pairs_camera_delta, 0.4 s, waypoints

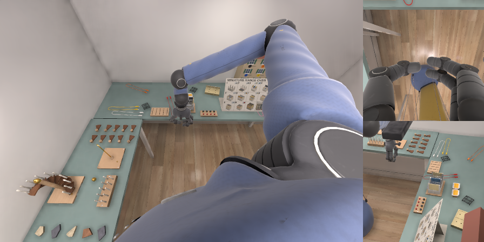R 1 17 895, 1 53 85, 100 6 -5, 10, tips 0 -17 158, 15 16 160, -15 16 160. Base. Camera 938, 0 -61 -79

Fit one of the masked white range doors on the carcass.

position x=+1 y=-46 z=+17 rotation rx=+1.2 ry=+13.3 rz=+21.5 grip=+1 thumb thumb_x=+0 thumb_y=+1 thumb_z=+0 index index_x=+0 index_y=+0 index_z=+0 middle middle_x=+0 middle_y=+0 middle_z=+0 | base forward=+0 left=+0 turn_left=+0.0
